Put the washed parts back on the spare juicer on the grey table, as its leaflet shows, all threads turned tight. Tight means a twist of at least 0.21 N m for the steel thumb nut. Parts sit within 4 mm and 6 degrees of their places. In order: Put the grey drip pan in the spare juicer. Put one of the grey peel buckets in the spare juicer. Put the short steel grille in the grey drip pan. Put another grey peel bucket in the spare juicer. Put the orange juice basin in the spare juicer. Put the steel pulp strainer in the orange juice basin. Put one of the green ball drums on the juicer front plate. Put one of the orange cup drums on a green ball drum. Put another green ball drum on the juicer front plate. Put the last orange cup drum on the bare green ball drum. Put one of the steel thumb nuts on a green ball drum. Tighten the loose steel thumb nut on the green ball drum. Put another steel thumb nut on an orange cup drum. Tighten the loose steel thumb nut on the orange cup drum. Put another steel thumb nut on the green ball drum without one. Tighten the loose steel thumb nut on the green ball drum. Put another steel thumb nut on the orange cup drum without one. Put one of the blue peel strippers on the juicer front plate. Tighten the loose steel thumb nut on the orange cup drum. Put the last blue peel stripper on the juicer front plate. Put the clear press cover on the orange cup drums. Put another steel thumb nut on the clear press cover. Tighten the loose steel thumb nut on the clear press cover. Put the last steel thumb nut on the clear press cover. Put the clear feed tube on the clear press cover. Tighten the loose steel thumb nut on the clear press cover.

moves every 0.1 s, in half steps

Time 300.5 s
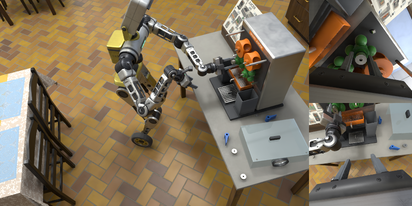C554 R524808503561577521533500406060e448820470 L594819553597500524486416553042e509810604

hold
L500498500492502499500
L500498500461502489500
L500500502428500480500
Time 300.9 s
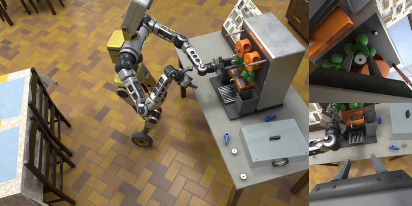C554 R524808503561577521533500406060e448820470 L594818553597499524483430569042e509810605

L500500500406500476500
L500498500393500473500
L500500500389500474500e493510495
L500500502391500473500
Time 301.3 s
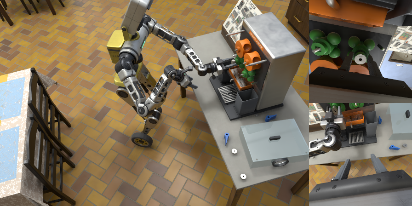C554 R524808503561577521533500406060e448820470 L594818553597499524476505597042e507813604

L500500502391500472500
L498502500389500472500
L498502500389500472500
L500500500389500472500
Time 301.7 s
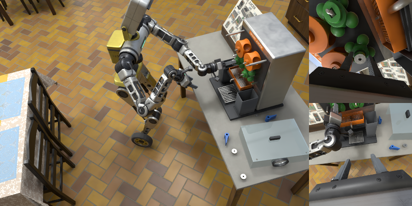C554 R524808503561577521533500406060e448820470 L593818553597499525486579559042e505816603

L500500502389500474500
L500502500389500474500
L500502500389500472500
L500502500391500472500
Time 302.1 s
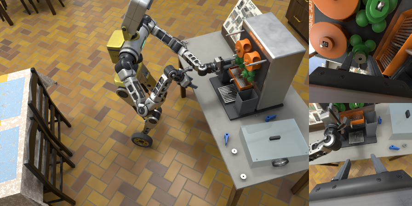C554 R524808503561577521533500406060e448820470 L594819553597500525505598479042e503819601

L500500500391500473500
L500500500389500474500e496504496
L500502498389500472500
L500500498389500472500
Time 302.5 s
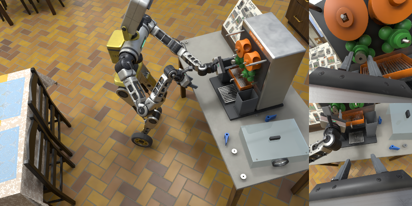C554 R524808503561577521533500406060e448820470 L594819553597501525521547414042e501821600

L500500498389500472500
L500500500389500472500
L500502500389500474500
L500500498389500474500
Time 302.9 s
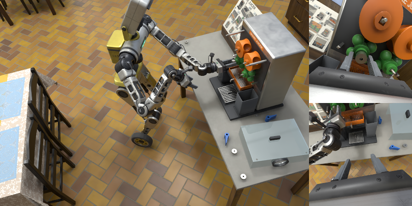C554 R524808503561577521533500406060e448820470 L594819553597501524523463410042e499822599

L500498498389500472500
L500500500393500471500
L500500500410500476500
L500498500430500482460
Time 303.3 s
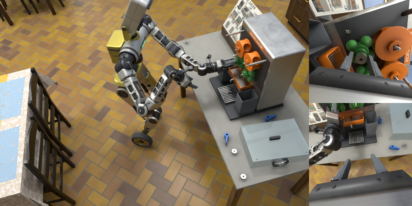C554 R524808503561577521533500406060e448820470 L594819553597500524510409460042e497824597

L500498498461500491460
L500500500486500497463
L500502500
L500502500506500501500
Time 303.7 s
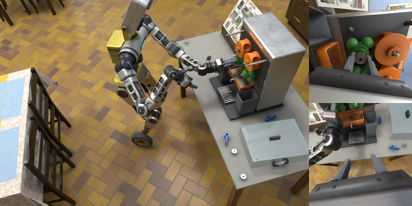C554 R524808503561577521533500406060e448820470 L594818553597500524507405471031e497824597

L500502500539500511500
L500502500574500520500
L500504500594500524500e511494509
L500504500605500527500
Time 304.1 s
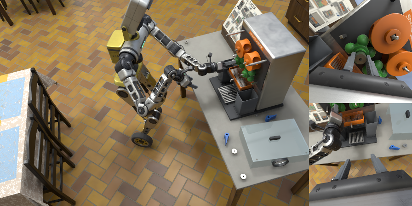C554 R524808503561577521533500406060e448820470 L594818553597500524519438424031e498823598

L500504502611500528500
L500504502611500528500
L500504502611500528500
L500504502611500528500
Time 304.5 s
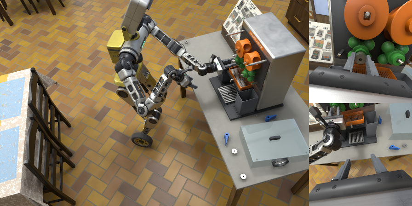C554 R524808503561577521533500406060e448820470 L594818553597500524523520405031e500822599

L500504502611498528500
L500504502611498528500
L498504502611498528500
L498502502611498528500
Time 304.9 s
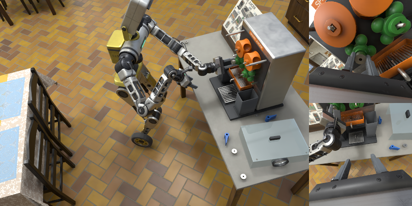C554 R524808503561577521533500406060e448820470 L594818553597500524512588453031e501820600

L498502502611498528500e513488507
L498502502611498528500
L498502502611498528500
L498502502611498528500
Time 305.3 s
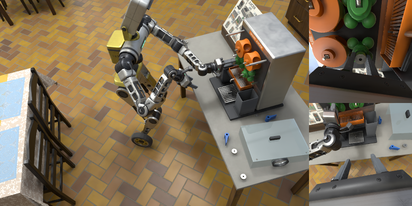C554 R524808503561577521533500406060e448820470 L594818553597500525491593535031e504818602

L498502502611498526500
L498502502611498526500
L498502502611500528500
L498502500613500528500
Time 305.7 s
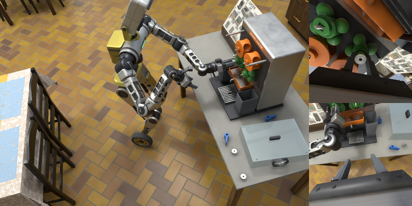C554 R524808503561577521533500406060e448820470 L594818553597499524478534591032e506815603

L498502500613500528500
L500502500613498528500
L500500500613500528500e512478505
L500500500613500528500
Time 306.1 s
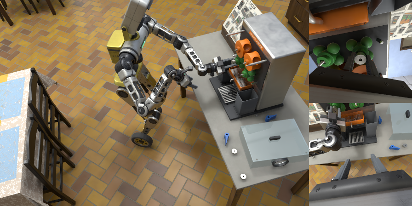C554 R524808503561577521533500406060e448820470 L594818553597499524479450584031e508812604

L500498500594500524500
L500500498574500518500
L500500498543500510500
L500500498516500505500
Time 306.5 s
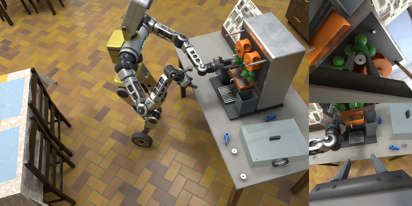C554 R524808503561577521533500406060e448820470 L594818553597499524486417554031e509809605

hold
hold
L500500498518500504500
L500500498535500509500
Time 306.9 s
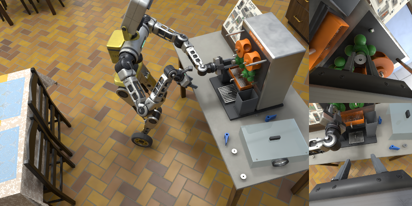C554 R524808503561577521533500406060e448820470 L594818553597499524488412547031e509809604

L500502500527500506500
L500502500512500503500
L500502500
hold
L500502500508500501500
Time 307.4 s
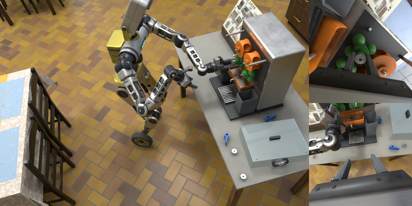C554 R524808503561577521533500406060e448820470 L594818553597499523490409541031e510808605

L500502500523500506500
L500502500537500509500
L500502498529500507500
hold
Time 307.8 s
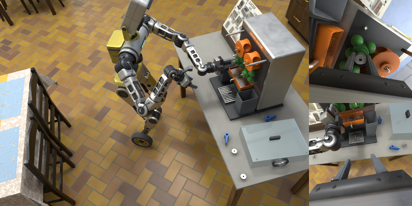C554 R524808503561577521533500406060e448820470 L594818553597499523493403524032e510808605

hold
L500502498502500502519
hold
hold
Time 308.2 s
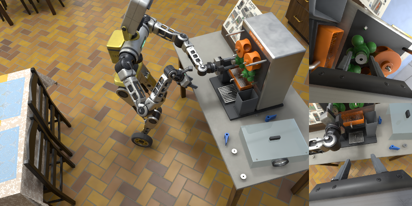C554 R524808503561577521533500406060e448820470 L594819553597500523494403523050e510808604

hold
L500498500498500498500
L494500499486500495500
L486500497471500493500
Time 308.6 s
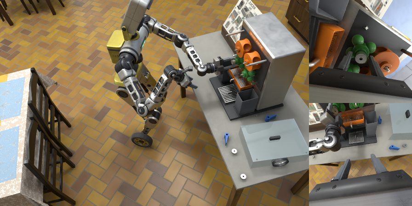C554 R524808503561577521533500406060e448820470 L593818552597499523492405530050e510808605

L473500494453500490500
L465500493438500485500
L463500491430500482500
L465500491432500484500
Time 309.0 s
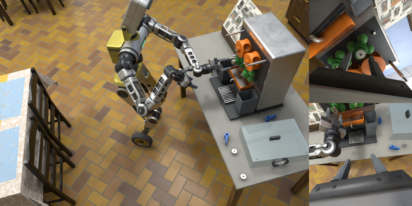C554 R524808503561577521533500406060e448820470 L585818551597500523483430570050e509812606

L471498493447500487500
L480500496463500491500
L490502499482500496500
L498500500
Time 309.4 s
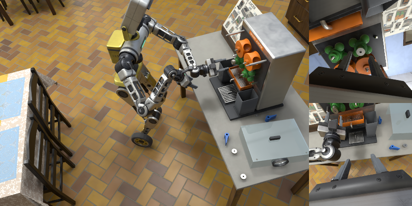C554 R524808503561577521533500406060e448820470 L581818550597500523480450584050e508815606

hold
hold
L496492518492500501506
L492486541484500501500
L486478571472498502500
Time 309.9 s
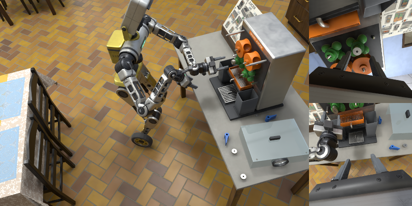C554 R524808503561577522533500406060e448820470 L581817554597502523480454587056e509816612

L480470594462498503500
L477464606458496504500
L477464608458496504500
L477464608458494504500
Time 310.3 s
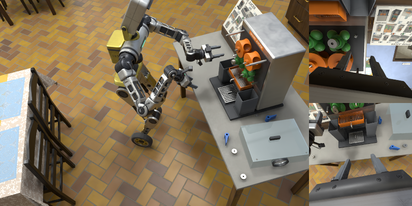C554 R524808503561576522533500406060e448820470 L576809576597511523480482596056e511820633

L478464610456492504500e494506587
L477464608456492504500
L477464608458490504500
L477464608458488504500
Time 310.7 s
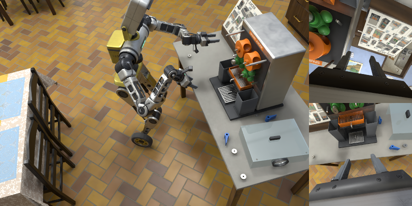C554 R524808503561577522533500406060e448820470 L571801600595522522475513596056e509822652

L477464608458488504500
L477464608458488504500
L475464609458488506500
L475468605458486506500
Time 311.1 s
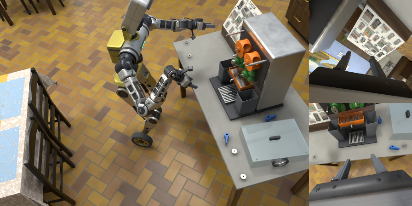C554 R524808503561577522533500406060e448820470 L565793624592532521466542584056e503822667

L476476594456482504500
L478500568448478507500
L478524542442474507500e484538481
L478544522438468507500
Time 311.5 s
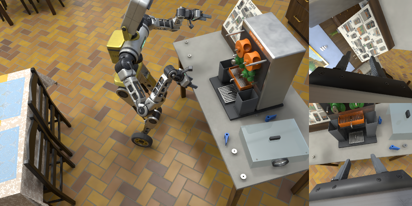C554 R524808503561577522533500406060e448820470 L560793640587544520453568556056e498826670

L479556510437464510500e484536475
L478556504441464509500e480500528
L478552504445464509500e479480556
L478552506445462509500e479480552
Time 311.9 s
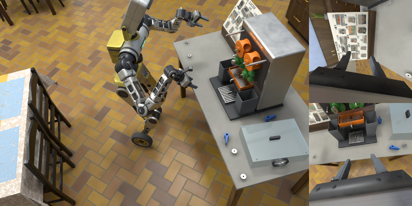C554 R524808503561577521533500406060e448820470 L555805641579559519439579507056e494828673

L476556506443458509500e475488540
L476558506443452511500e477496530
L476558504443448511500e478502520
L474558504445446513500e477506516
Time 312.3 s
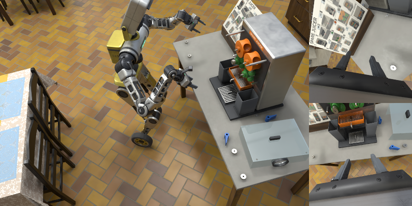C554 R524808503561577521533500406060e448820470 L550817642568572517442566453056e488827680

L474558504447446513500e477510512
L474558506451444512500e475510510
L474558506455440514500e476514506
L474556504457438514500e476516502
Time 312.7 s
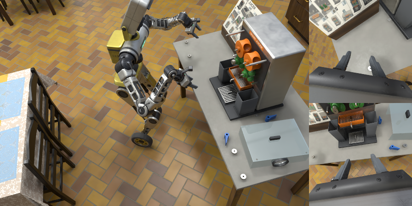C554 R524808503561577521533500406060e448820470 L544830644553584513467535412056e483829682

L474556504459438514500e476516502
L474556504461436515500e477504514
L474558504463434517500e478488526
L474556506467432517500e479478532
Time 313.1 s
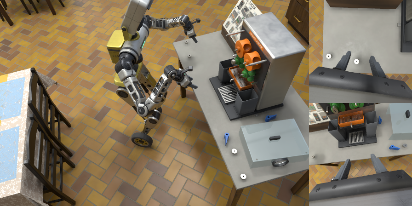C554 R524808503561577521533500406060e448820470 L539843645537592509512505401056e477830685

L472556504471432517500e481476532
L472554504474432518500e485472531
L474554504476430520500e489466531
L474554504480428520500e494466527
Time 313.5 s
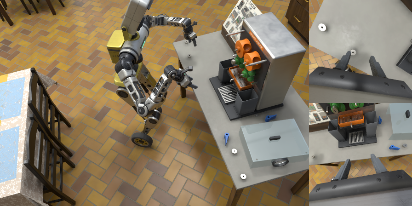C554 R524808503561577521533500406060e448820470 L533855646520598505560492421056e474824692

L472554504484428520500e491488513
L474554504488432519500
L478556504490440519500
L484560503493456513500
